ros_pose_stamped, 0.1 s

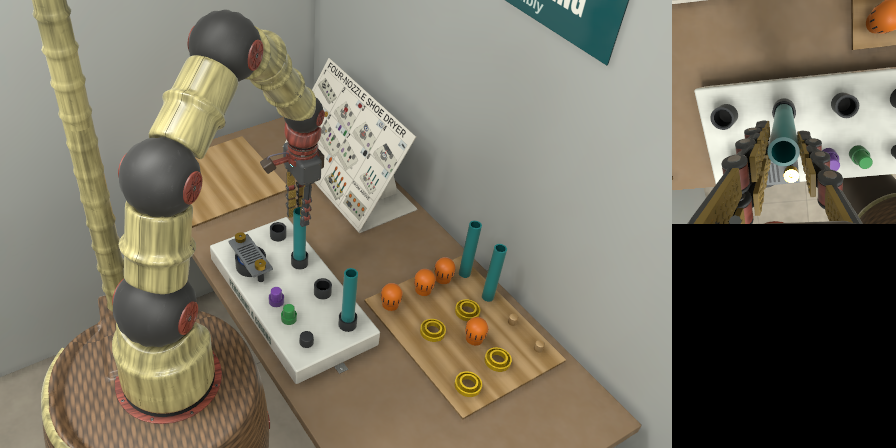R 394 419 966, -1 0 -100, 17 -98 0, 28. Base. Camera 27 -809 2144, 25 68 -69, 95 -31 4
pose: {position: {x: 0.3936, y: 0.4188, z: 0.9663}, orientation: {x: -0.996, y: -0.087, z: 0.007, w: 0.002}}
gripper: {position: 0.0285}
base: {forward: 0.0000, left: 0.0000, turn_left: 0.000}

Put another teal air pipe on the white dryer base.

pose: {position: {x: 0.3944, y: 0.4194, z: 0.9649}, orientation: {x: -0.996, y: -0.087, z: 0.008, w: 0.001}}
gripper: {position: 0.0396}
base: {forward: 0.0001, left: 0.0000, turn_left: 0.000}
